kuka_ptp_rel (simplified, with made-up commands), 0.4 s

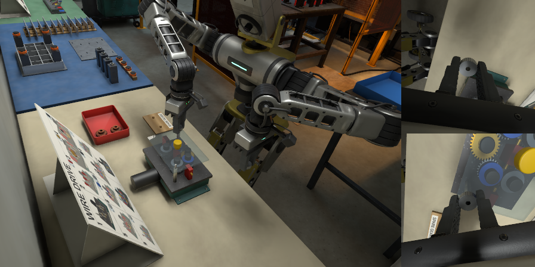R joints 122 9 -115 99 -60 69 144, 384 14 947, 0 0 -100, 92 40 0, 25. L joints 124 69 -110 121 106 -94 141, 354 285 982, 0 0 -100, 100 2 0, 25. Torso joints 346. Base. Camera 857 584 1517, -56 -55 -62, -75 65 10

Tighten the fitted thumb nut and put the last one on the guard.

R: PTP_REL {A1 -4.26, A2 1.61, A3 4.77, A4 0.09, A5 -4.88, A6 3.90, A7 -32.60}
R: GRIP(39.5)
L: PTP_REL {A1 -0.04, A2 0.04, A3 -0.03, A4 -0.07, A5 -0.03, A6 0.02, A7 -0.11}
L: GRIP(18.7)
